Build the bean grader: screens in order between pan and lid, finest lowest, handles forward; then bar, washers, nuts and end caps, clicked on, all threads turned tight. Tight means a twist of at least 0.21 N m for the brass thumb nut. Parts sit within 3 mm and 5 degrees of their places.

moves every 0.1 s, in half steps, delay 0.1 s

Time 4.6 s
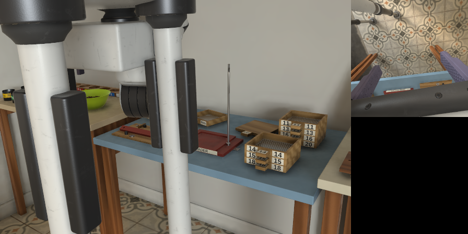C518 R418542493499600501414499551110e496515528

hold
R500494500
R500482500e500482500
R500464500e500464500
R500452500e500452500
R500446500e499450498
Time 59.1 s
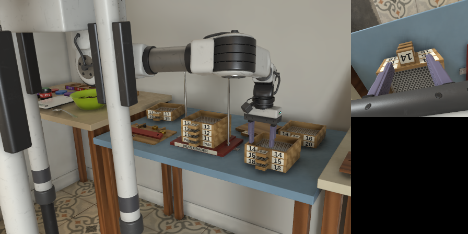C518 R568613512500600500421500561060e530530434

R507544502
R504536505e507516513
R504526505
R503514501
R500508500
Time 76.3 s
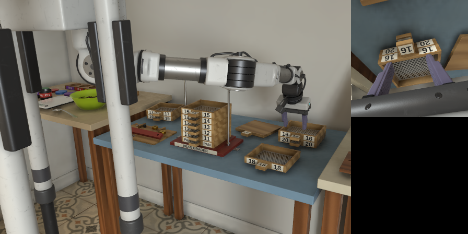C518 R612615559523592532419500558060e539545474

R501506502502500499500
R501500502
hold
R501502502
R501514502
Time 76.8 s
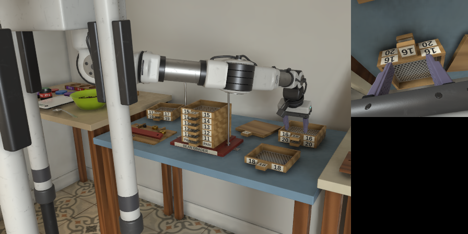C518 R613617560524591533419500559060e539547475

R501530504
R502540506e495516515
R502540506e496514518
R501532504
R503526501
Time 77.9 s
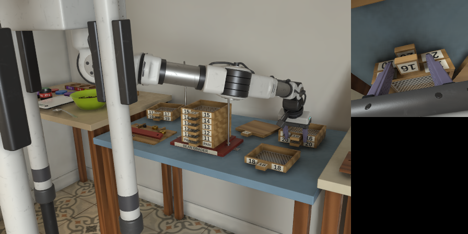C518 R614628561524591533419500559060e537552480

R500500500500500500460
R500500500500500500460
hold
hold
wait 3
R500480500
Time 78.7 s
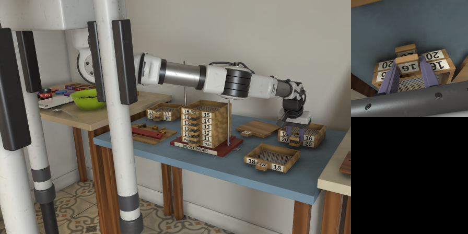C518 R614628561524591533419500559035e537552480

R498462501
R492450503
R482448504
R465438510e507458466
R448428514e508446463
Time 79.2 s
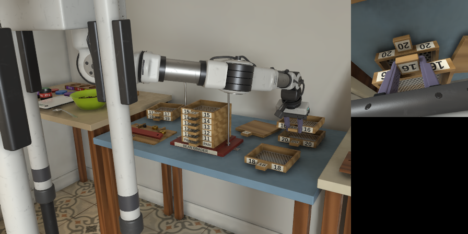C518 R610615562524591533419500559035e539545474

R437422518
R431418520
R429418521
R431420520e497442480
R430420523
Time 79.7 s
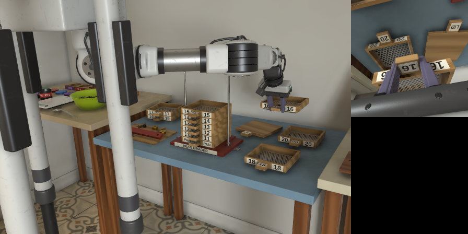C518 R592595568524591533419500559035e539531466

R428422524500500500500
R424422525
R424426525e494448500
R421432528e493450505
R418438531e493456511
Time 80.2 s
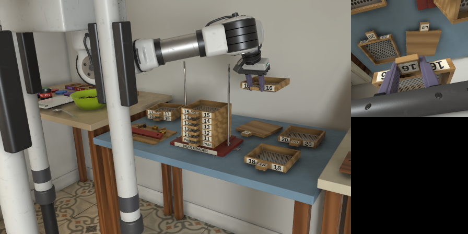C518 R572575574524591533419500559035e538517466

R412450534e493464517
R409458537e492464526
R402472535e492468526
R399484527e494474524
R397496509502500499500e494478513
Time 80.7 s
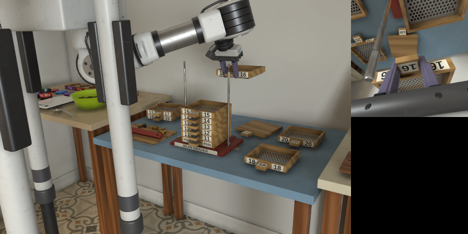C518 R549566582524592533419500559035e536510471

R397508490e494482500
R404520469e495488485
R413534453e497494473
R429546438e499502462
R440556432e502510457
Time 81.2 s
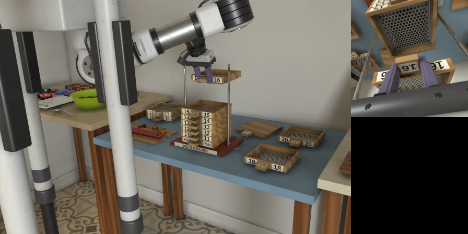C518 R523573574524591533419500559035e535505468

R453564434e503520461
R463568445e504524471
R477562466
R489548487
R497526497
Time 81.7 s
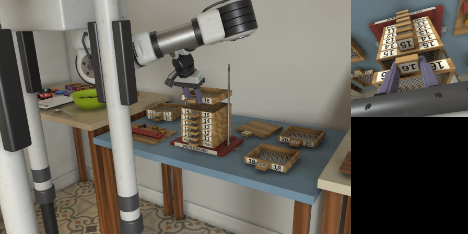C518 R515589562524591533419500559035e536512462

hold
hold
hold
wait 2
R502512499500500500500
R501522497498498501500
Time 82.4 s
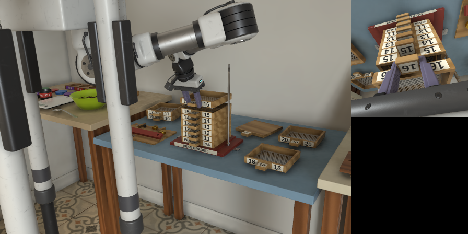C518 R515590562524591533419500559035e536512462

R499522498
R499516498498500501525
R500508500
hold
R500502500
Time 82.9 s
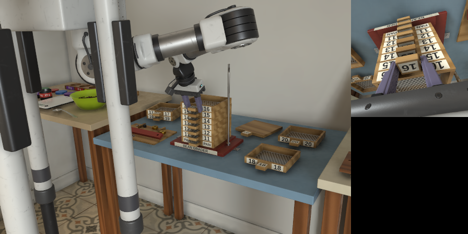C518 R515594562523592532419500558048e537515463

hold
hold
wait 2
R499478496e495480493
R494454496e492466488
R486438503500498500500e490462495
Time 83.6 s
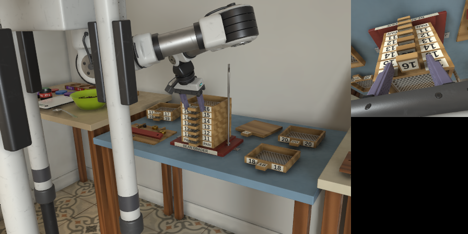C518 R514590561523592531419500558060e536512462

R478436514500494500500e490466508
R464446541502492499500e494472543
R450462567502490499500e500482577
R443486584500490500500e500496602
R445504590500492500500e495506612
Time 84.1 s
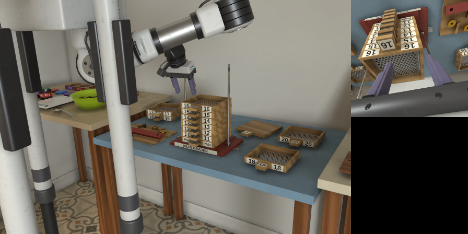C518 R504578574521592534415500552060e535506476

R446518592502494499500e491512612
R449524590502496499500
R454530591
R459536593500496500500
R463538594502496499500e470530596
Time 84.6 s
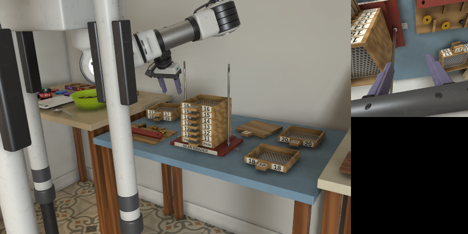C518 R492584595520592534413500550060e532510500

R467540592e465532591
R469540592502498499500e461534586
R470544594e459542581
R472544593502496499500e454542578
R472544595e450544573
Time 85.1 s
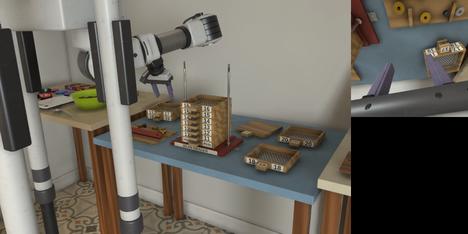C518 R483595620519592535412500548060e523519524

R474544594e443540571
R474546592502498499500
R474546592502496499500
R474546592
R478546582502498499500
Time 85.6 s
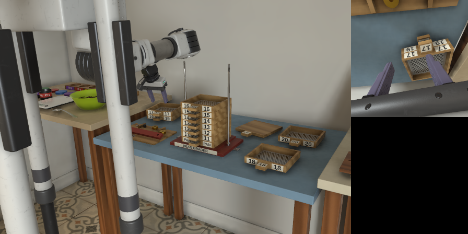C518 R474608647518592536411500545060e503534546

R482542568502498499500
R488536545e451526528
R495528523
R501516508
hold
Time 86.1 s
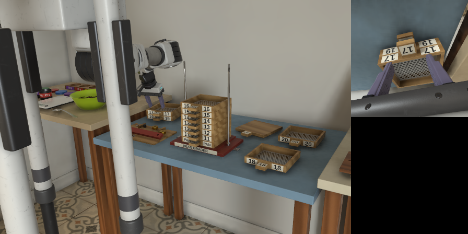C518 R471617657518591536410500545060e491541553

R503500501
hold
R502502499500498500500
R501516502
R501532504500498500500
R501542504
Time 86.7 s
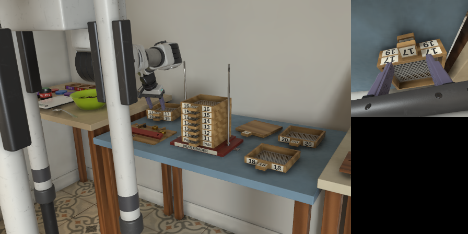C518 R472620658518591537410500543060e491543553

R501542502
R501534504
R501526504
hold
hold
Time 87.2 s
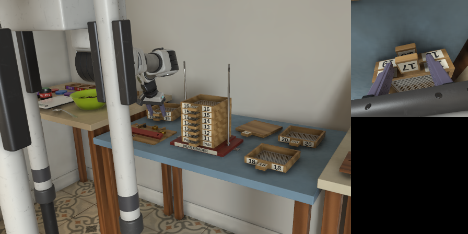C518 R472628658518591537410500543060e488548554

R500500500
R500500500500500500460
R500502500500500500460
R500500500500500500460
hold
R500500500500500500460
R500500500500500500464
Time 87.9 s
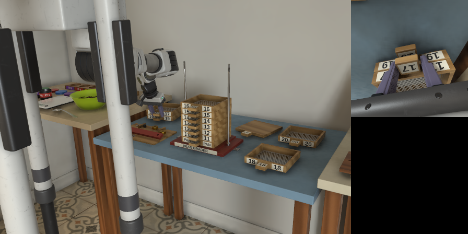C518 R472628658518591537410500543036e488548554

hold
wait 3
R500480500
R502458499e511470500
R508446493
R517446481
